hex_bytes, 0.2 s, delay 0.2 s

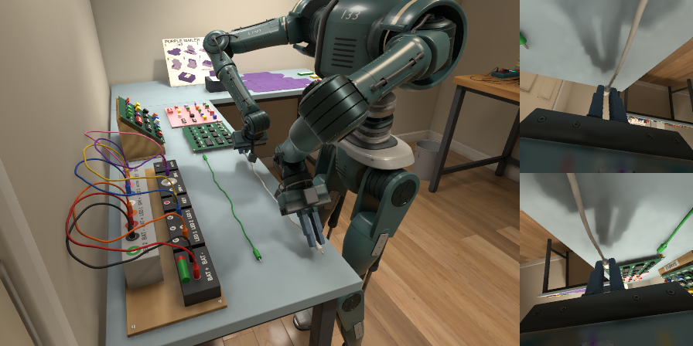R -59 501 1086, -24 73 64, -94 0 -35, 11. L 125 500 595, 26 72 -65, 93 0 36, 11. Base. Camera 1365, 0 48 88, 100 0 0

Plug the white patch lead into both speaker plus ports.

72295F68C889A0295EFFF71B63368C7B29C86B2FFF800800800
